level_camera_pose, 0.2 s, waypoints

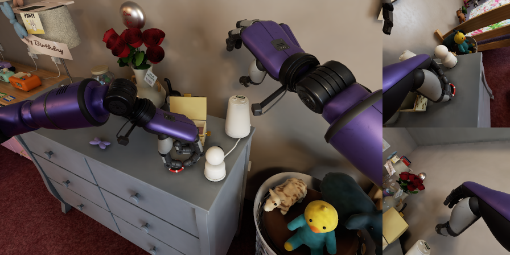R 137 321 745, -20 61 77, -26 -79 56, 90, tips 26 24 218, 37 140 220, 7 140 219, -22 141 213, -48 144 191. L -72 640 600, 0 100 0, -98 0 -18, 0, tips 30 -69 196, 32 -95 197, 11 -76 115, -17 -71 103, -38 -71 93. Camera 644, -4 61 79, 100 6 0
R534580436480561577474421556090t500500500i500500500m500500500r500500500l500500500 L482660400500600500402500482000t500500500i500500500m500500500r500500500l500500500

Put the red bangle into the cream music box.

R534580436479561577474421556090i500501500l500501499 L482649402501600500402501482000t501494497i501504499m500498495r500498495l500498497
